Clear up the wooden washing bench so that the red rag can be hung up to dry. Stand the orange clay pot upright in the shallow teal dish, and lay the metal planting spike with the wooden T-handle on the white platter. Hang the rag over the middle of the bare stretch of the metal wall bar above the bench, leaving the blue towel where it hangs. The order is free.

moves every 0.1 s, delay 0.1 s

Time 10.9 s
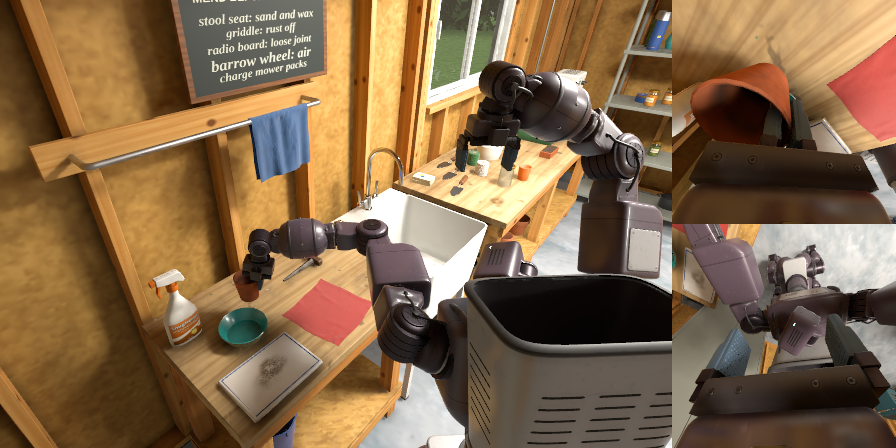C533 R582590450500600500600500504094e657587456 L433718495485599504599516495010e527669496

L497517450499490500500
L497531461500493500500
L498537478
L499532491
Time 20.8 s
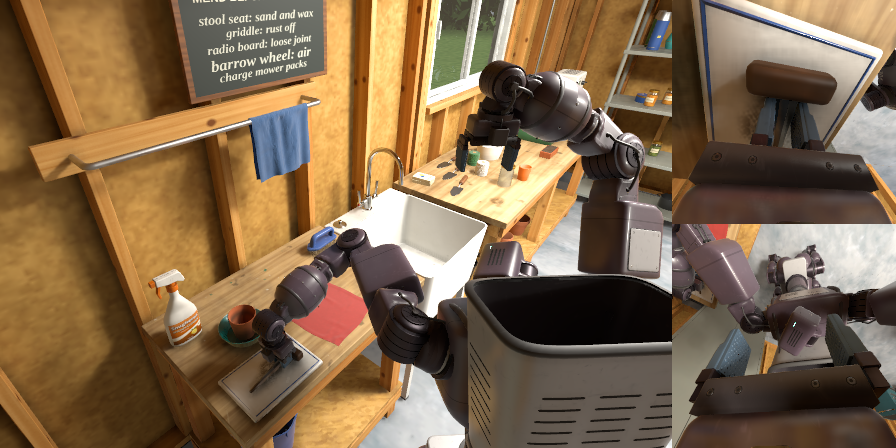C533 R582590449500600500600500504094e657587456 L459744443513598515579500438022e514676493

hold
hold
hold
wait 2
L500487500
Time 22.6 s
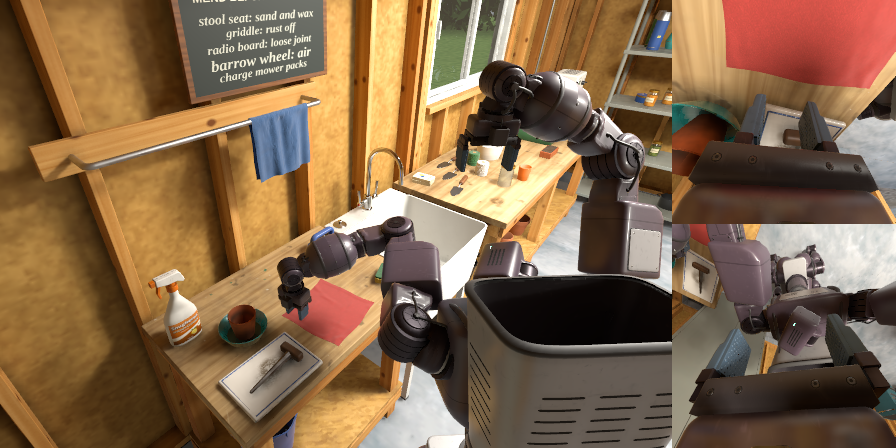C533 R582590449500600500600500504094e657587456 L468731482505600507581500442043e549667496

Le508518499
Le504523499
L501500508500499501500e507526498
L506501529498499502500e513523496
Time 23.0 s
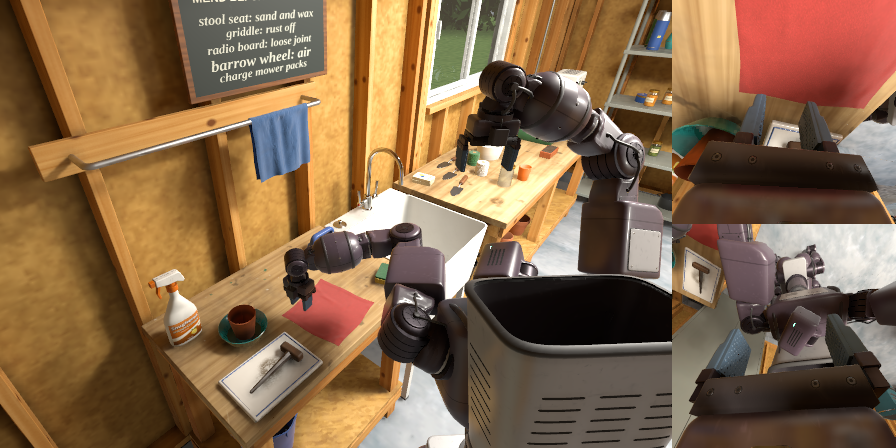C533 R582590449500600500600500504094e657587456 L470732490504600505582499442043e554673496

L509502545497499503500e515528494
L511502550497499503500e512529494
L510503543498498502500e507526495
L508503534498499501500
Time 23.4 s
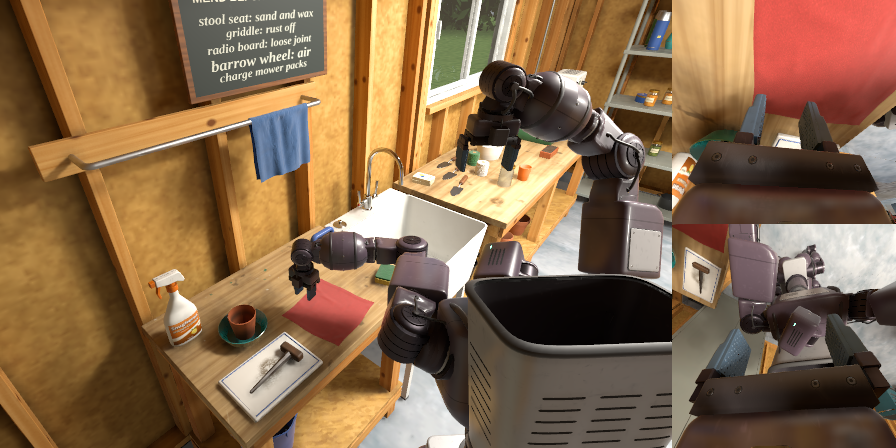C533 R582590449500600500600500504094e657587456 L473732505501600501583500443043e559684493

L504501521499499501500
L502500509
hold
hold
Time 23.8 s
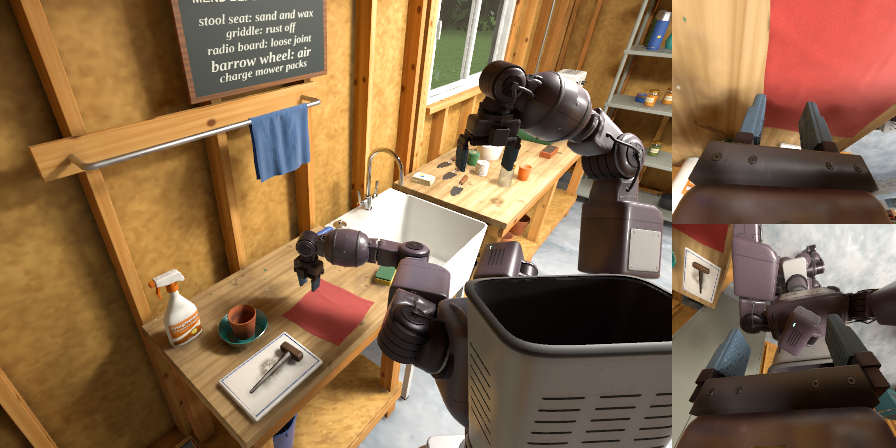C533 R582590449500600500600500504094e657587456 L476733515500600499583500445043e560688493

hold
L500512501
L501523502
L501531501500501500500
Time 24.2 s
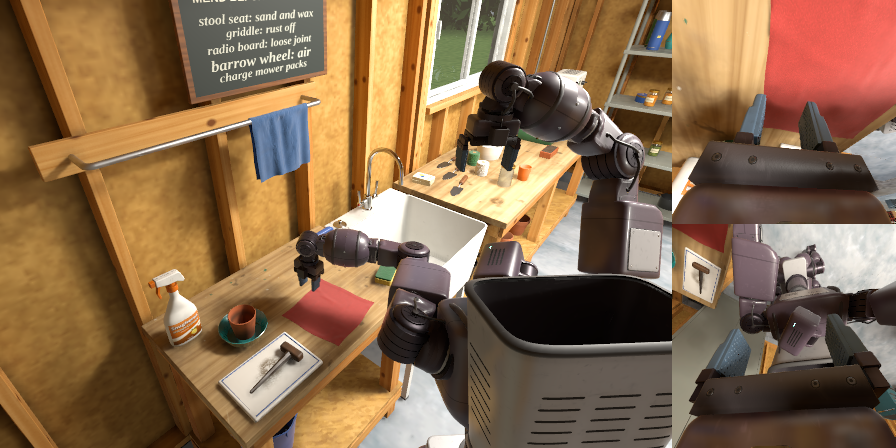C533 R582590449500600500600500504094e657587456 L476734515500600500583500445043e560688493

L500529502
L500524500
L500517500
L500513500
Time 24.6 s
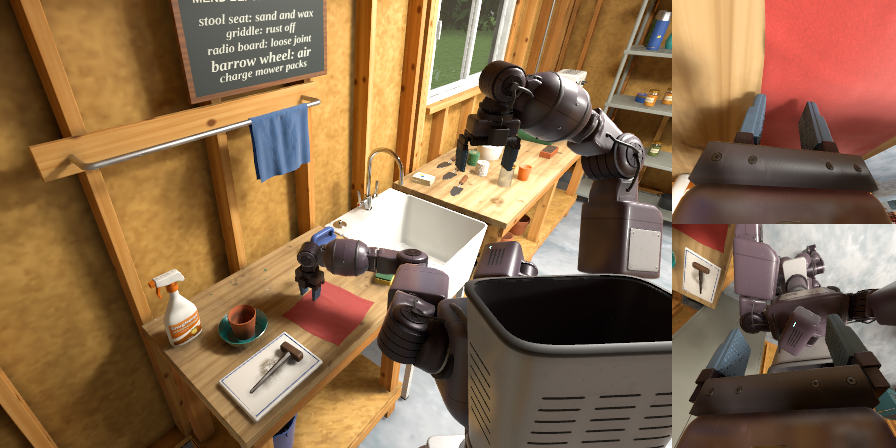C533 R582590449500600500600500504094e657587456 L476746516500600499583500444043e560694491

L500512500
hold
L500504499500500500497
hold
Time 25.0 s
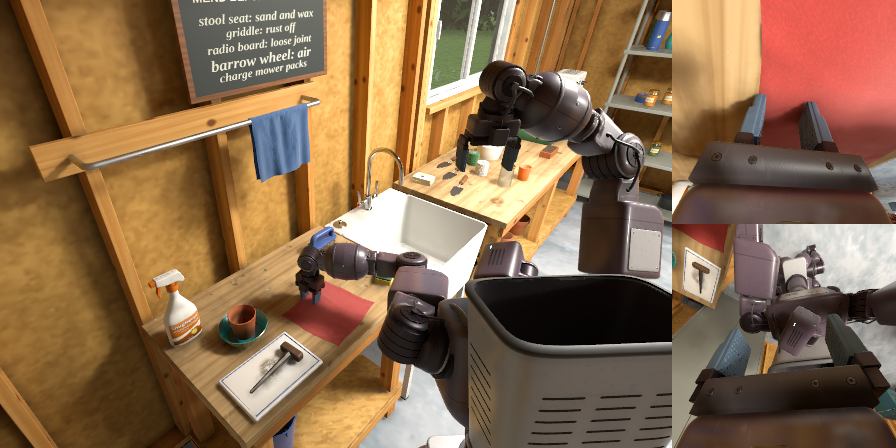C533 R582590449500600500600500504094e657587456 L476749516499600500583500444043e559696491

L500504500499500500490
L500504500499500500490
L500504499499500500490
L500504499500500499490
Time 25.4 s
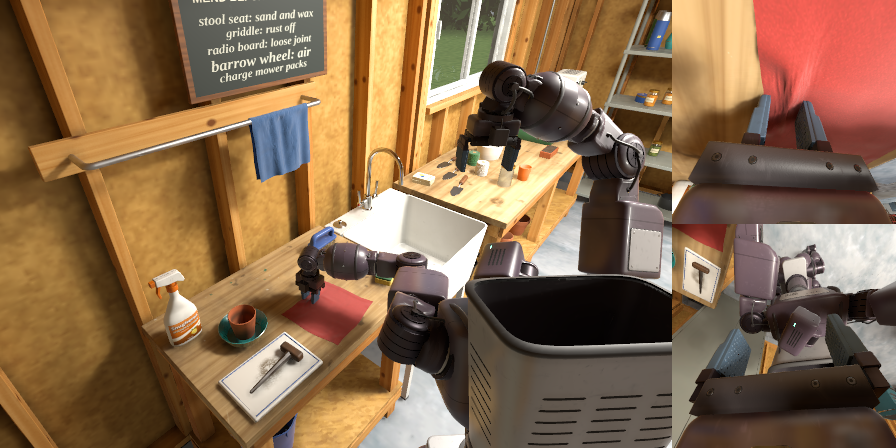C533 R582590449500600500600500504094e657587456 L476749516499600500583501444033e559696491

L500504499500500499490
L500504499499500500490
L500504499499500500490
L500504499499500500490
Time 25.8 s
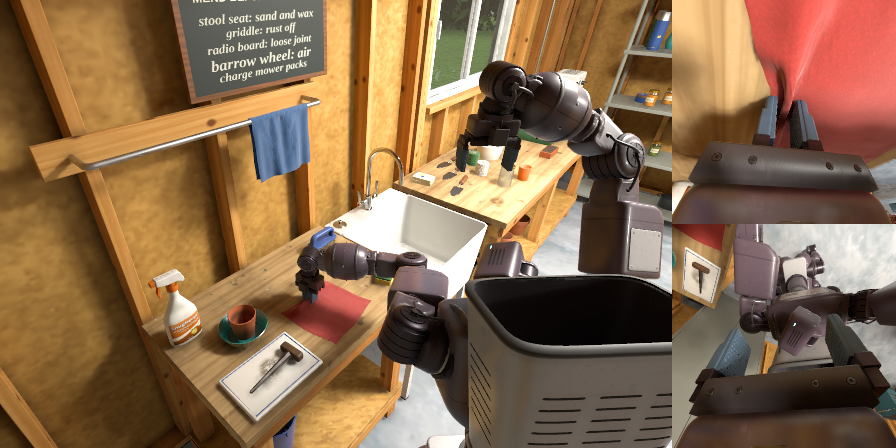C533 R582590449500600500600500504094e657587456 L476749516499600500583501444014e559696491

L500504499499500499493
L500504499499500500495
hold
hold
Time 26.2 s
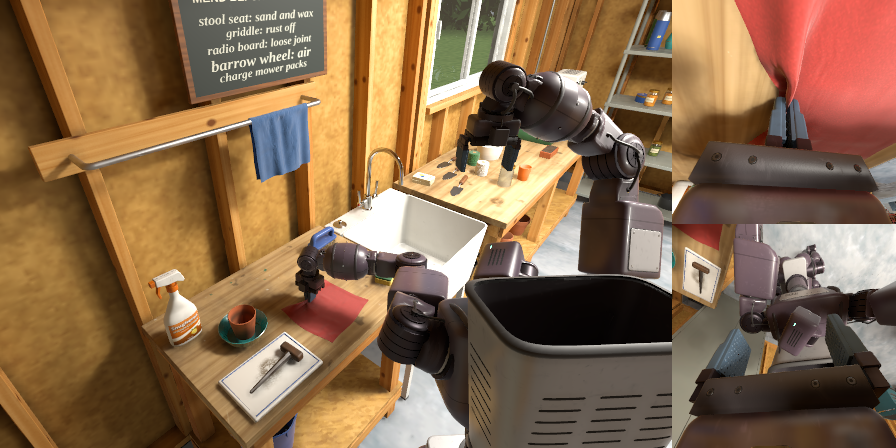C533 R582590449500600500600500504094e657587456 L476749516499600500583500444002e559696491

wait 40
R500498499 L500501500
R500493497501500500500e500493493 L500495500500500499500e499492497
R500486495e501485487 L500487500501500500500e498482493
R500480493502500500500e501478483 L500477499e497473488
